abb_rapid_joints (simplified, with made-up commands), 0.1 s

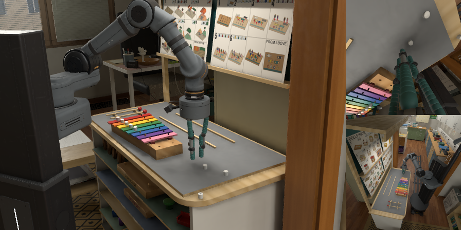R joints 4 77 49 97 -11 40 -57, 275 -402 53, 0 1 -100, -57 -82 -1, 24. Torso joints 764. Base. Camera -839 -883 586, 85 43 -31, 44 -90 -4
MoveAbsJ [3.9,77.5,49.0,97.2,-10.6,39.9,-56.9], v10, fine, tool0;
g_MoveTo 23.6;
Set_torso [763.7];
Set_base [0.0,0.0,0.0];

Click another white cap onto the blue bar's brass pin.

MoveAbsJ [8.6,74.7,51.6,92.5,-11.0,41.6,-59.3], v300, fine, tool0;
